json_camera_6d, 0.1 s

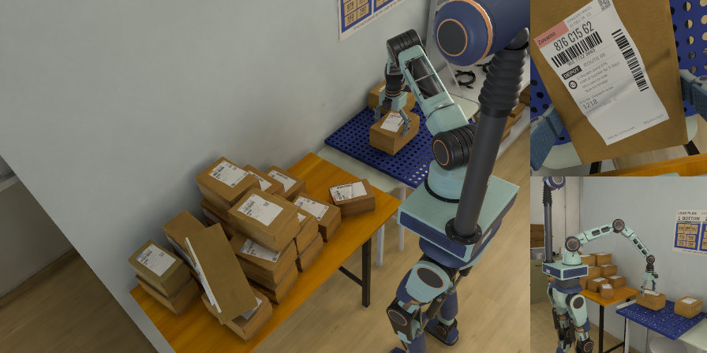R 549 -212 1815, 16 71 69, 67 43 -60, 127. Base. Camera 2027, -16 -71 -68
{"arm": {"position": [0.549, -0.212, 1.815], "rotation": [0.723, -0.560, 0.406, 0.672, 0.432, -0.602], "gripper": 0.127}, "base": [0.000, 0.000, 0.000]}

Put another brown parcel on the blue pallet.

{"arm": {"position": [0.549, -0.210, 1.817], "rotation": [0.721, -0.562, 0.404, 0.673, 0.431, -0.601], "gripper": 0.122}, "base": [0.000, 0.000, 0.000]}
